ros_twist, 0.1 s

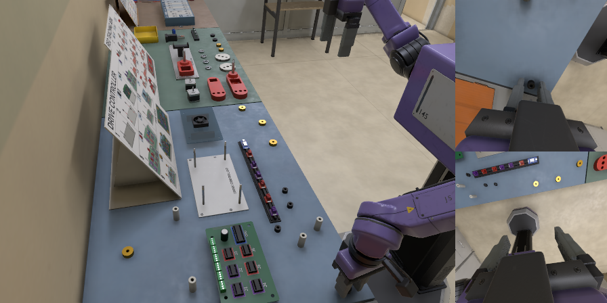R 381 -187 359, 0 0 -100, 0 -100 0, 94. L 500 286 20, -1 0 -100, -99 -17 1, 30. Base. Camera 855 584 696, -19 -75 -64, -97 22 3

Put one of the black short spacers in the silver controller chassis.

right_twist: {linear: {x: 0.000, y: 0.000, z: 0.000}, angular: {x: 0.00, y: 0.00, z: 0.00}}
right_gripper: {position: 0.094}
left_twist: {linear: {x: 0.004, y: 0.000, z: -0.013}, angular: {x: -0.04, y: -0.06, z: 0.00}}
left_gripper: {position: 0.030}
cmd_vel: {linear: {x: 0.000, y: 0.000}, angular: {z: 0.00}}
